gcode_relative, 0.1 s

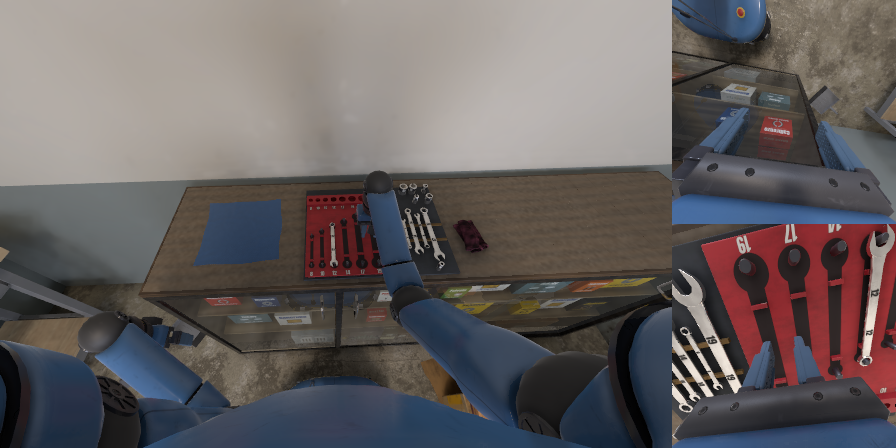R 583 -138 1054, 0 1 -100, 0 100 1, 30. L 278 449 1003, 12 0 -99, 0 100 0, 94. Base. Camera 105 -4 1743, 60 -3 -80, -5 -100 0

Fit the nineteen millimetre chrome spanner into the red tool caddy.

T1 G91 G1 X2.9 Y-23.8 Z-0.1 A-0.2 B0.1 C0.5 S29.5
